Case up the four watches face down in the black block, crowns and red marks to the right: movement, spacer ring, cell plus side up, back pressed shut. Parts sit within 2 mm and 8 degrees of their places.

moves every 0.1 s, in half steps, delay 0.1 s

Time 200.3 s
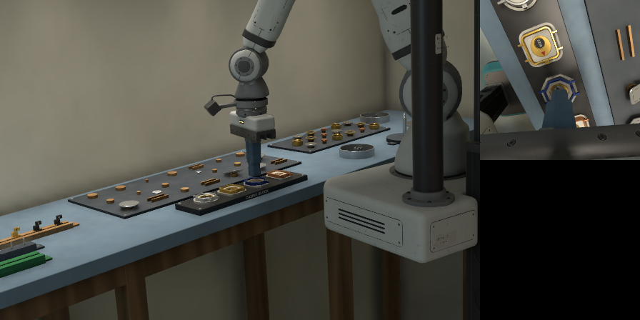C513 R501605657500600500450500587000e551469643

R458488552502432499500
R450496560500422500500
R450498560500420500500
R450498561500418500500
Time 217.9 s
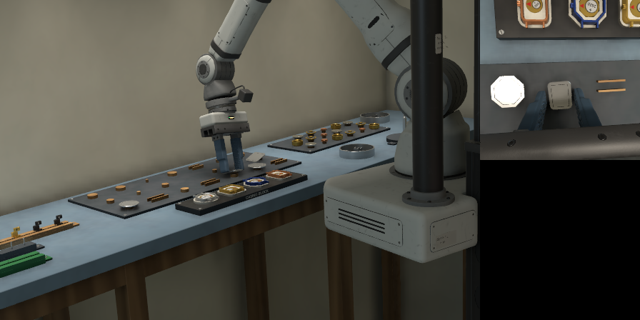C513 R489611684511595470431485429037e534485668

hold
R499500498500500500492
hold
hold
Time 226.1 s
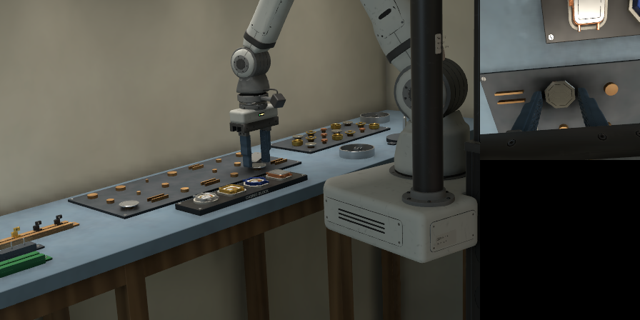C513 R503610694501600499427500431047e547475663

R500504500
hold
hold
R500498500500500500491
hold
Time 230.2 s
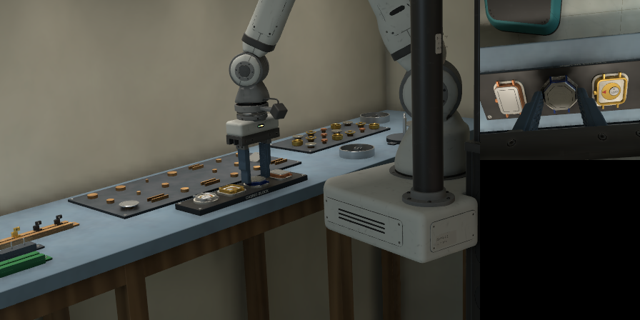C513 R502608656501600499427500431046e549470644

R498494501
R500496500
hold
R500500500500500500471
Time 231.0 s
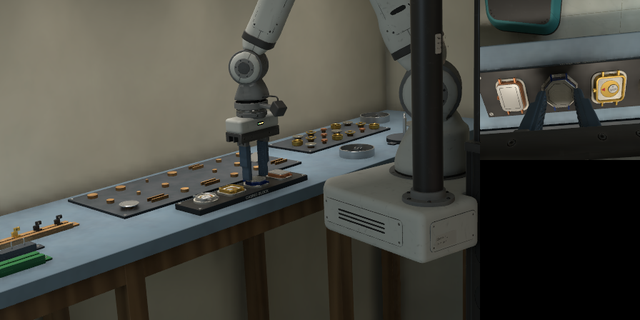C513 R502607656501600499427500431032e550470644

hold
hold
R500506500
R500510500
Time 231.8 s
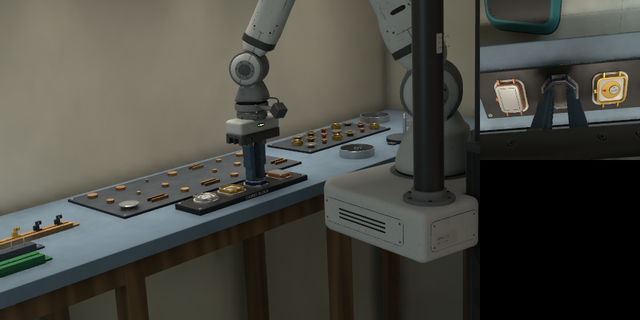C513 R502608656500600500427500431017e548470644

R500530500499500498500
hold
hold
R500518500
R500508500
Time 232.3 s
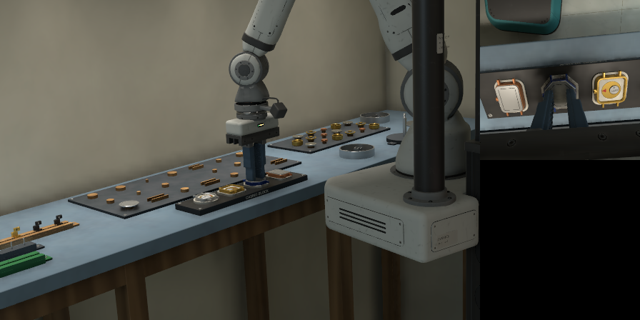C513 R502608656501600500427500431017e548470644

R500494500
R501482502500502500500
R500470513502510499500
R499470530505524496527
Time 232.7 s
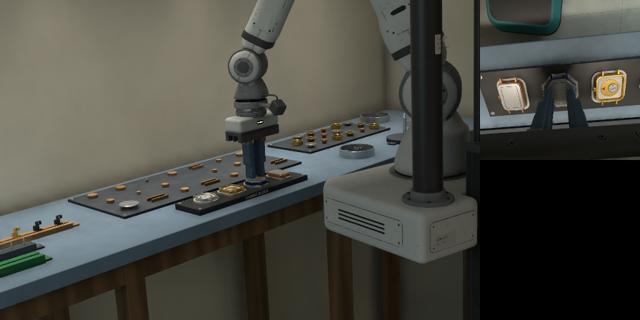C513 R502606657501600499427501432017e550470643

R496480563510548492500
R496490591514570491500
R497496606518580491500
R497498606521582492500
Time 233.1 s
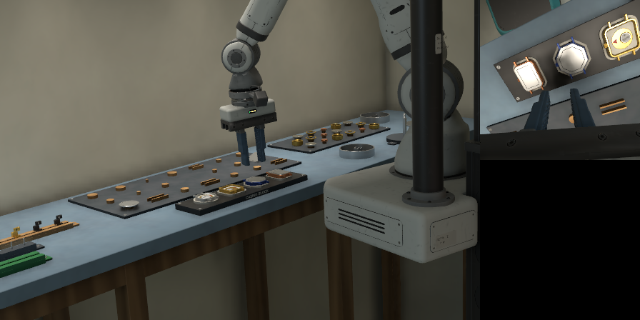C513 R501602671508600505407509464032e551470646

R495500605524580495500
R495500607526580496500
R498504608529580498500
R498508608530578499500
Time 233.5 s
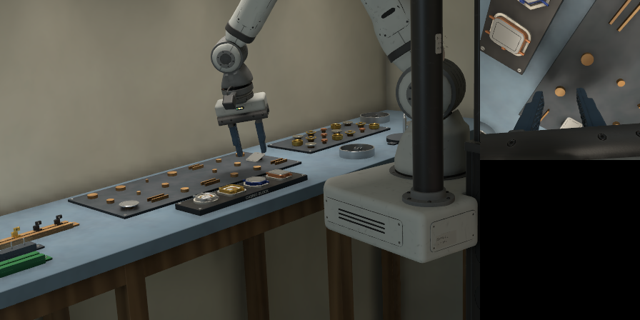C513 R501602692517597514403514522044e545474654

R499516601529572502500
R502520589525562503500
R505524564520544503500
R505522543514526503500
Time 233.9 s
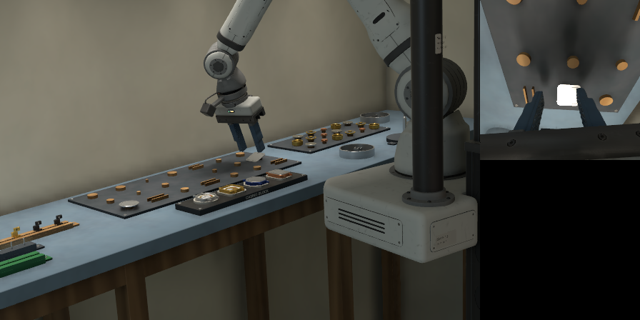C513 R501606712526594522425505566044e539480664

R504516522507512502500
hold
R500502500
hold
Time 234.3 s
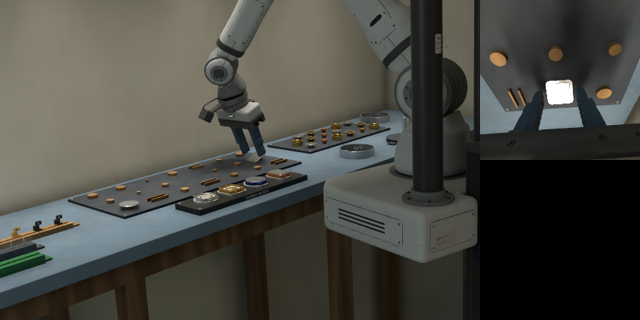C513 R502608716527593524431502572044e537483668

hold
hold
R503506501
R505512502
R505514502
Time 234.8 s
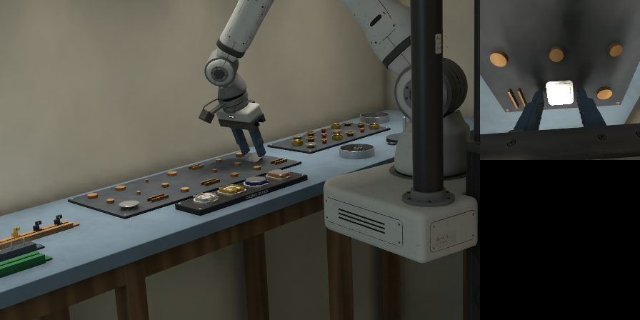C513 R502609716527593524430502572044e536483668

R503510503
R501506502501500502500
R501504502
hold
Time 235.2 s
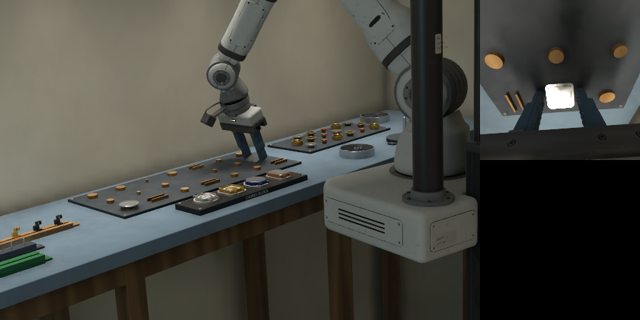C513 R502611716526593524430501572044e536484669

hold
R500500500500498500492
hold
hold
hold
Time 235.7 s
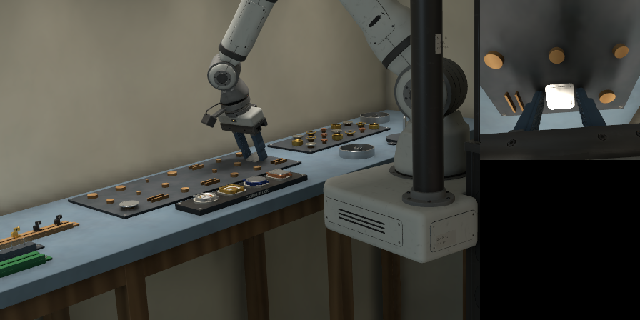C513 R503611717526593524430501571043e536484669

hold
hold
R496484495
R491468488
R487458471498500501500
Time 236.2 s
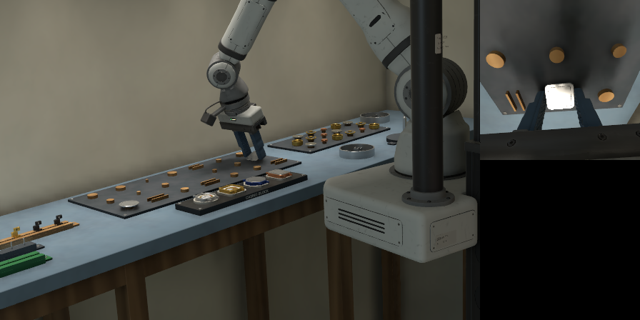C513 R502609716526593524430501571038e536484668

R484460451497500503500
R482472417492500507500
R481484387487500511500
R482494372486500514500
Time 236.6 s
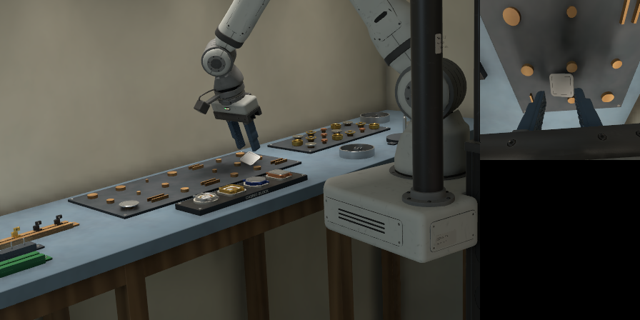C513 R498603703523595521430501571036e540479661

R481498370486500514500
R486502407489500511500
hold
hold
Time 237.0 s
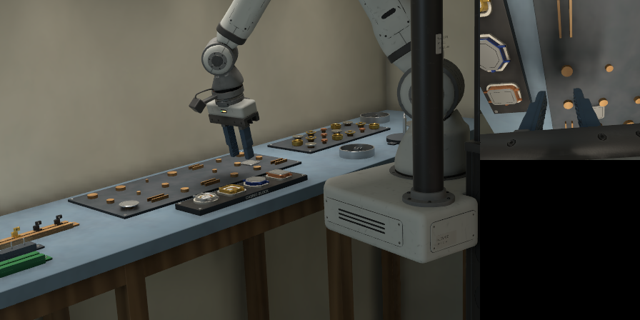C513 R495602682515598514429500571036e543474651

R501500502
R500500506500500500508
R504500522497498503500
R506500551492494507500
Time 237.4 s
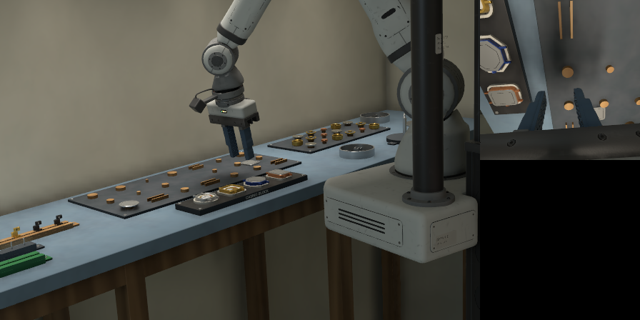C513 R495602683514598513429501571042e543474651

R513498585487492511500
R515506601484490515500
R514518599486490514500
R510528577489492511500
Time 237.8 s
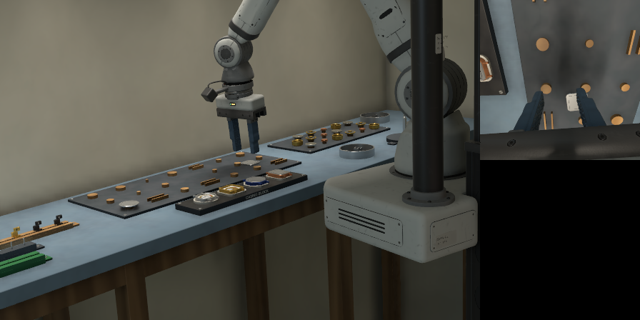C513 R498603700505600504425501567044e546475660

R506534551492494507500
R504530526
R502518510
R501506502
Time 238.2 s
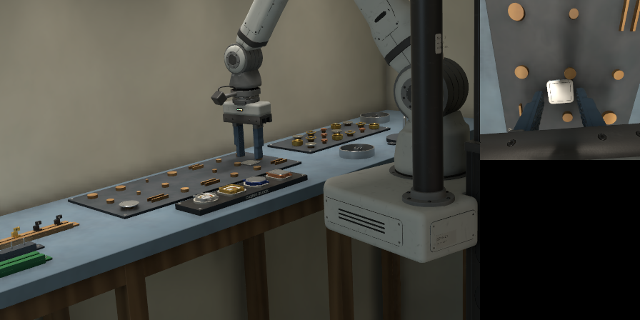C513 R499609709501600499423501564044e545479670

hold
hold
hold
R499506498
R499512498
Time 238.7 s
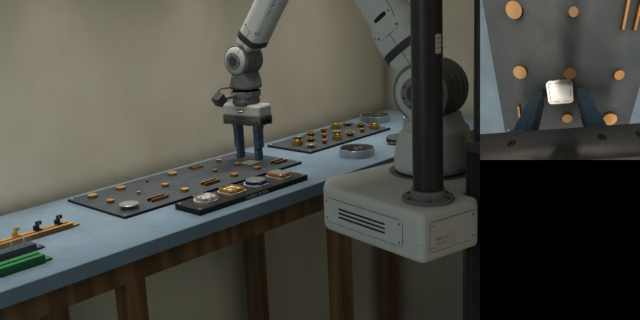C513 R499610709501600499423501564044e544480670

R500514500
R500510500
R500506500
R500504500
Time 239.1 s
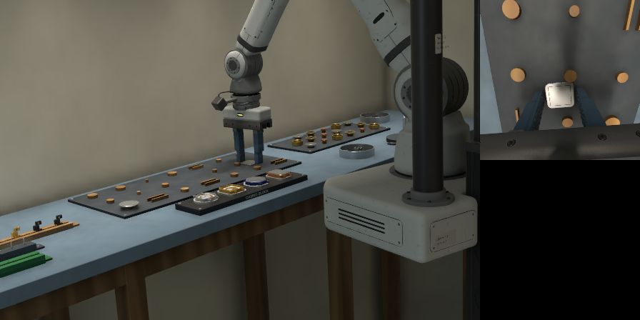C513 R499612709501600499423501564044e543481671

hold
hold
R500498500500500500492
hold
hold
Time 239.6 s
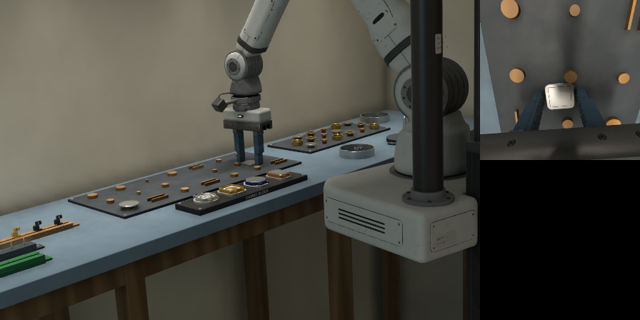C513 R499613709501600499423501564044e543481671

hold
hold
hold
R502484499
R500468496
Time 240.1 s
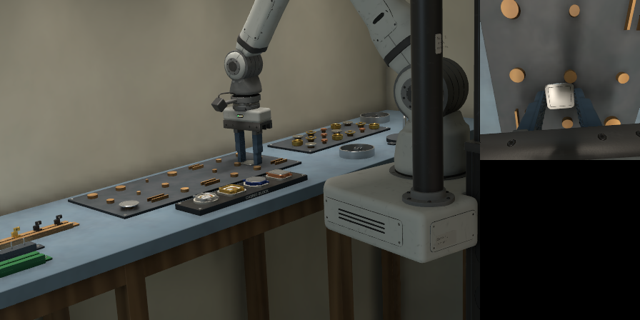C513 R499613709501600499423501564038e543481671

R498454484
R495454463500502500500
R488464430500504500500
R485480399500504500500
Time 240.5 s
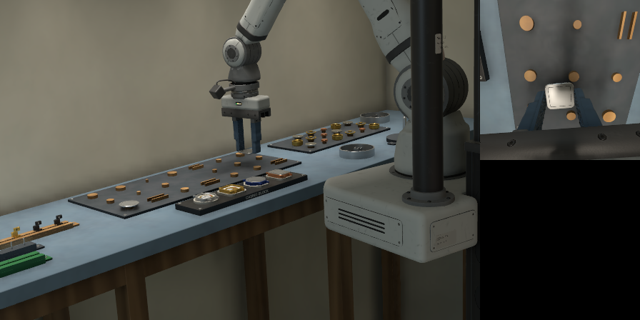C513 R498604704501600500424501565038e547477666

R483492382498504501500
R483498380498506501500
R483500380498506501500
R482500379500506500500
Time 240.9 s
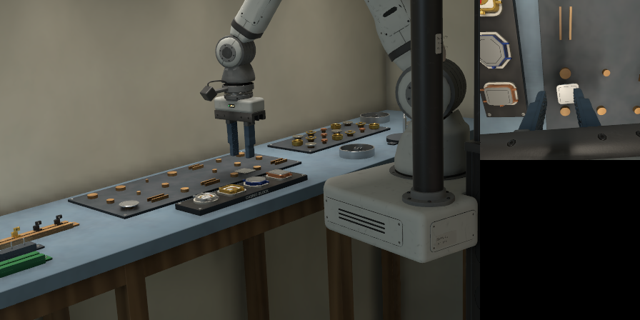C513 R495602681501600500426501567036e548473655

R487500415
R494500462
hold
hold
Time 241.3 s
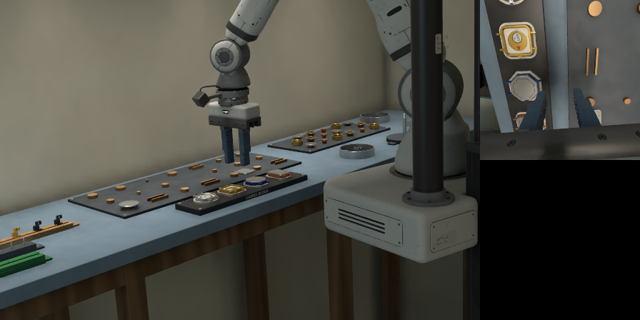C513 R492602667501600500428500569036e548471647

R508510548500496500508
R516524599500494500500
R517534620500494500500
R514534599500494500500
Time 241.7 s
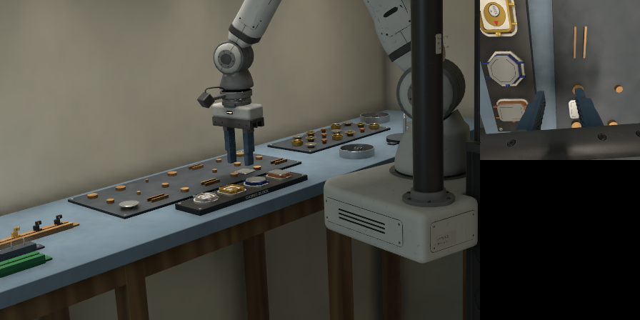C513 R494605679501600499426501567043e546473652

R509524557
R504512522
R501504502
hold
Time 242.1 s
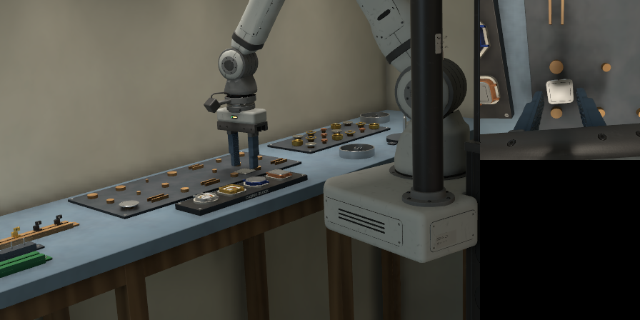C513 R496610689501600499424501565044e544476660

hold
hold
R500506500
R498512501
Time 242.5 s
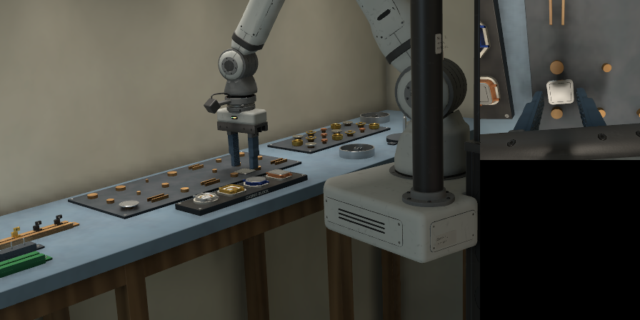C513 R496610689501600500424501565044e543476660

R498514501
R500510500
R500506500
R500504500
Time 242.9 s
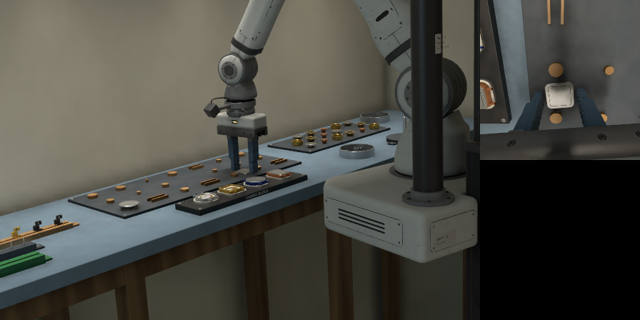C513 R496612689501600500424501565044e542477661

hold
hold
R500500500500500500489
hold
hold
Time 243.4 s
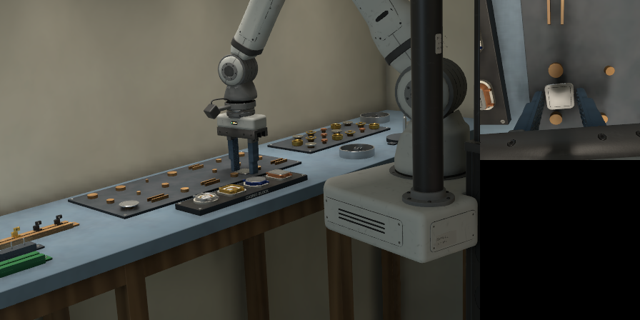C513 R496613689501600500424501565044e541478661

hold
hold
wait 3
R502484499
R501466497
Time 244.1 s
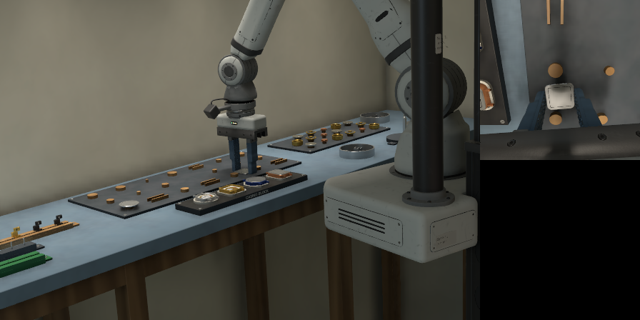C513 R496613689501600500424501565037e541478661

R499452481
R493452460500502500500
R487466421500504500500
R484482389500506500500
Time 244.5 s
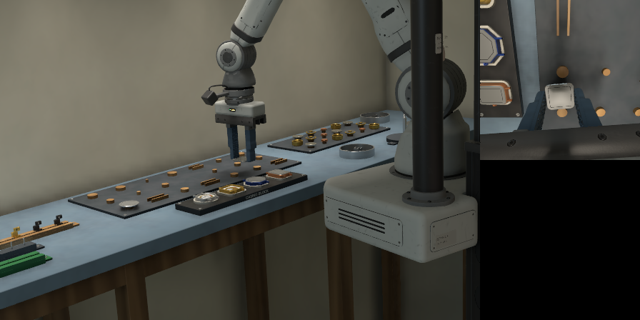C513 R495604684500600500425500566037e546474656

R480496368500508500500
R482502368498508501500
R483510380498506501500
R485514397498506501500
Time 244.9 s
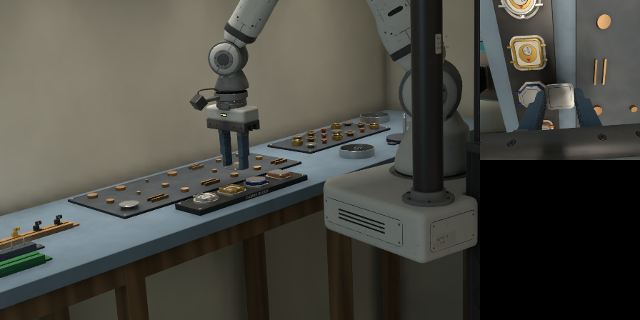C513 R491603658501600501428500570037e547471645

R489518425
R493516453
R496512478498502501500
R499506492
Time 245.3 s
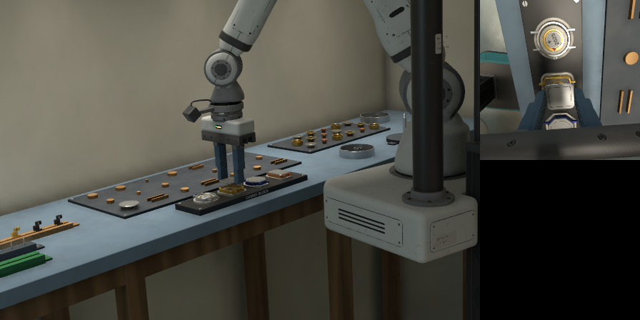C513 R489606645501600500430500571037e544472638

hold
hold
hold
hold
R500504500
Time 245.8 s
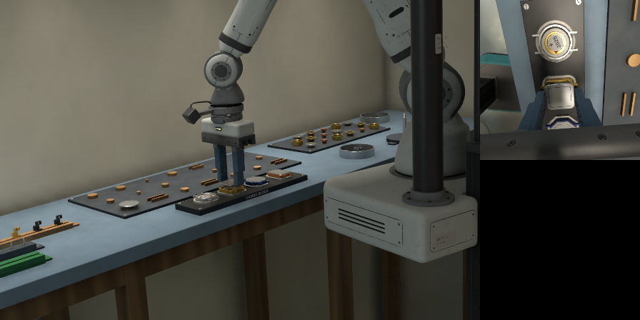C513 R489607644500600500431500572037e543472638

R500508500
R500510500
R500506500
R500504500
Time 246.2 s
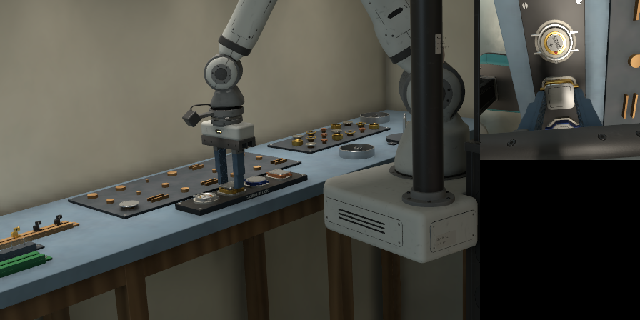C513 R489608644501600500431501572037e542473638

hold
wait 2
R500500500500498500510
R500500500500498500505
hold
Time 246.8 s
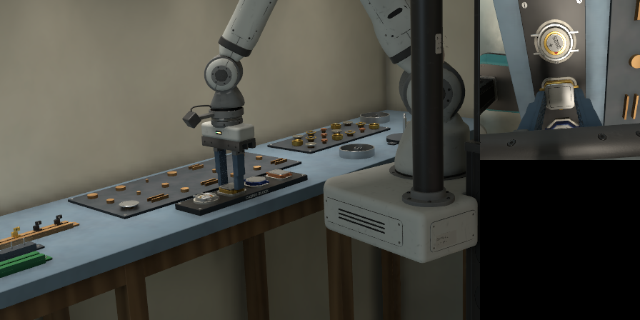C513 R489608644500600500430500572037e542473638

hold
hold
hold
hold
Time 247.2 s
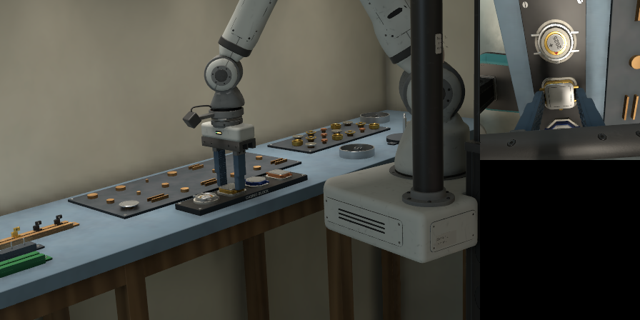C513 R489609644500600500430500571042e542473638

hold
R500498500
R500496500500502500500
R500494500
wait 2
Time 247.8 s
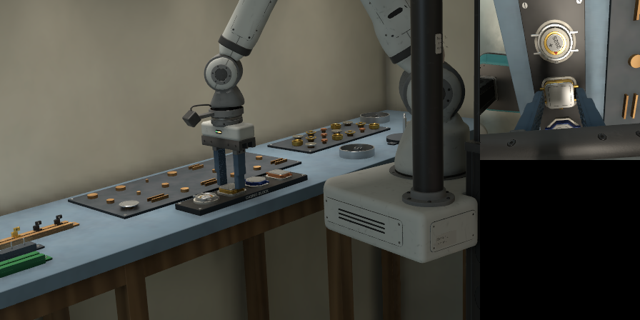C513 R489608644501600500431500572042e542473638

R501498502500500500472
hold
hold
hold
hold
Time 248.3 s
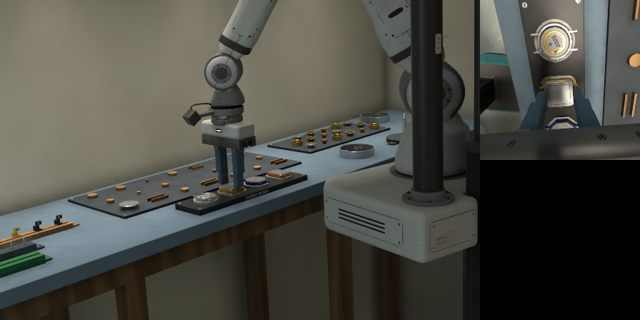C513 R489608645500600500431500572030e543473638

hold
hold
R500506500
R500512500
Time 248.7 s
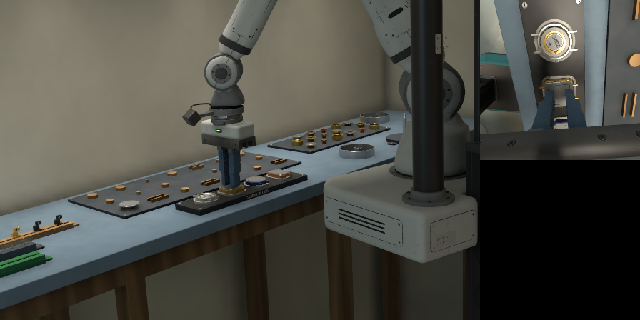C513 R489608645500600500431500572014e543473638

R500516500
R500522500
R500526500
R500530500
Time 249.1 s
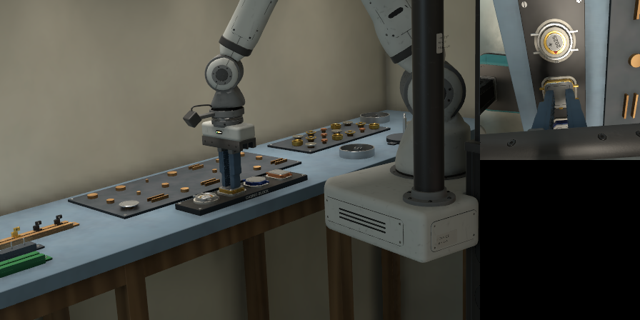C513 R489608644500600500431500572014e542473638

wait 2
R500520500
R500508500
R500496500
R497482499500498500500
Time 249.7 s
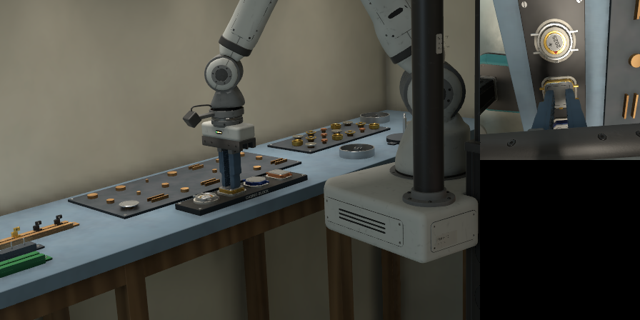C513 R489608644501600500431501572014e542473638

R488472496500490500500
R474470493500476500532
R444480487500452500500
R421490483500432500500
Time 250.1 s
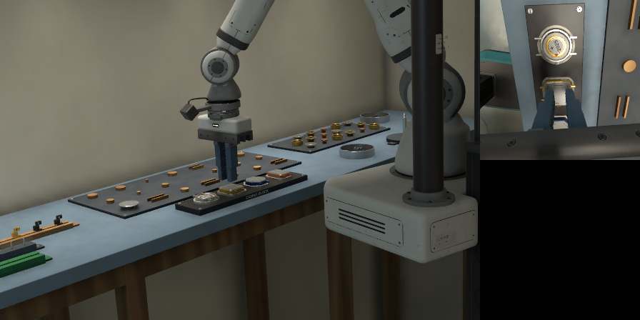C513 R486604644501600500425501566014e544472638

R409496479500420500500
R406498478500418500500
R406498478500418500500
R406500478500418500500
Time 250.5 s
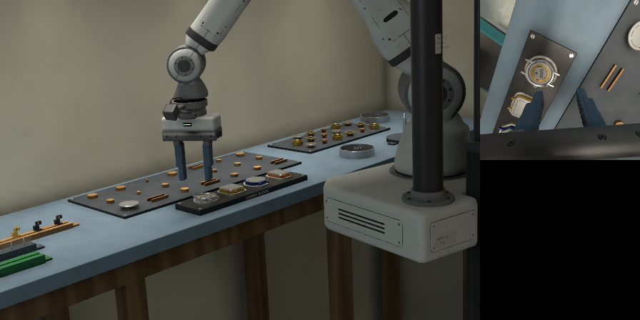C513 R469602640501600500402501520046e534477636

R408504477500418500500
R409508479500420500500
R416514480498426501500
R427520483499436503500
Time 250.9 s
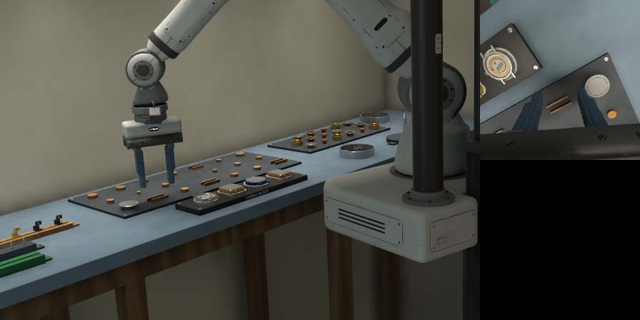C513 R450603636502600500407501463046e522486634

R451522489501454502500
R469520492501472502500
R486512497500486500500
R495506498
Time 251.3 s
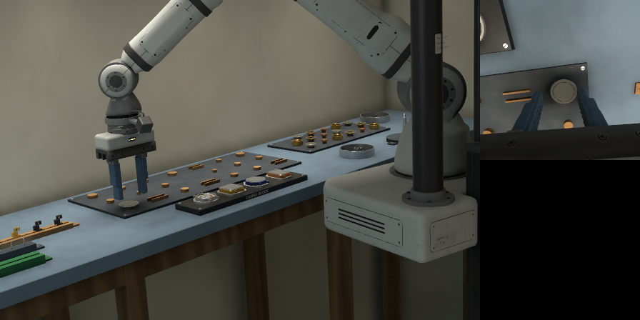C513 R438607633501600500426501433046e514494633

R500504500
hold
hold
R500498500
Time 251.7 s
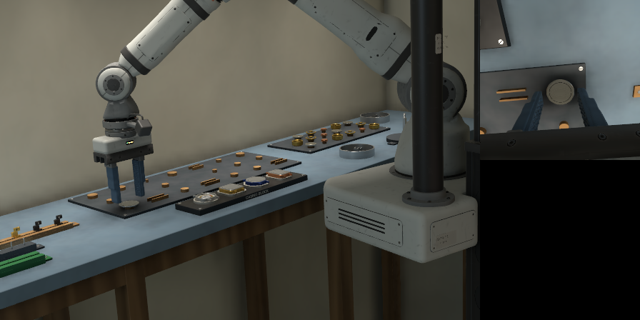C513 R438608633501600500427501432046e513495633

hold
hold
R500506500
R500512500
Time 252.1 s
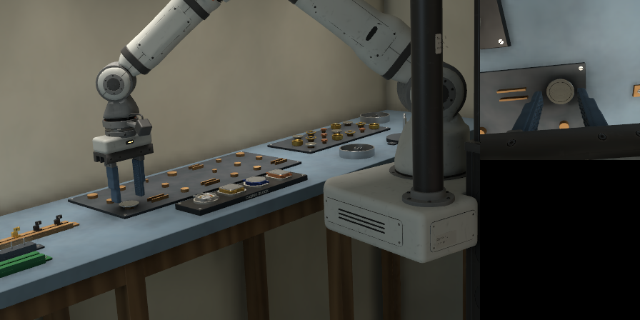C513 R438608633501600500427501432046e513495633

R500514500
R500512500
hold
R500504500
